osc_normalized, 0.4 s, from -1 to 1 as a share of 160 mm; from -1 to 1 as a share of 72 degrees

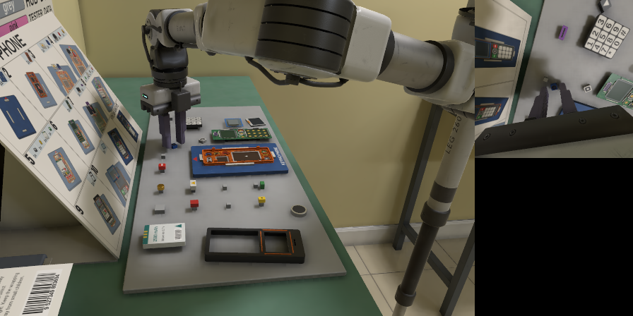R 725 -220 28, 0 0 -100, -83 -56 0, 23. Camera 702 520 381, -13 -87 -47, -99 14 3

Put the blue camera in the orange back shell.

[0.000, 0.001, -0.022, 0.000, 0.000, 0.000, 0.83]
